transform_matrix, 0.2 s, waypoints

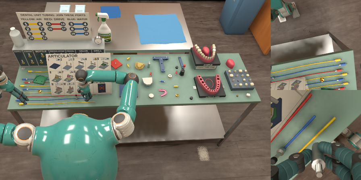R 410 -40 70, 1 0 -100, -76 -65 -1, 7, tips 0 -13 145, 12 11 146, -12 12 146. L 291 327 306, -1 0 -100, 35 94 0, 126, tips 0 75 145, 12 -74 147, -12 -74 147. Base. Camera -510 -145 1387, 57 -15 -81, -17 -98 6
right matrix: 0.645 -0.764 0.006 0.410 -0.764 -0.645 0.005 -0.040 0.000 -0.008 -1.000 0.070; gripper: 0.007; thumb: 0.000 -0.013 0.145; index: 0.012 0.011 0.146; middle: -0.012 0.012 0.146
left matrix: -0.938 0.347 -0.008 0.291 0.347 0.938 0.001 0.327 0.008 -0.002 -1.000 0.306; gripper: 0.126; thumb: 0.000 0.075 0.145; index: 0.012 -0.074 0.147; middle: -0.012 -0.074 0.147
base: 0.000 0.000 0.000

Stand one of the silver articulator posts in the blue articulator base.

right matrix: 0.449 -0.893 -0.006 0.365 -0.893 -0.449 0.004 -0.046 -0.006 0.003 -1.000 0.098; gripper: 0.000; thumb: 0.000 0.000 0.139; index: 0.012 0.002 0.142; middle: -0.012 0.000 0.141
left matrix: -0.938 0.347 -0.008 0.290 0.347 0.938 0.001 0.327 0.008 -0.002 -1.000 0.306
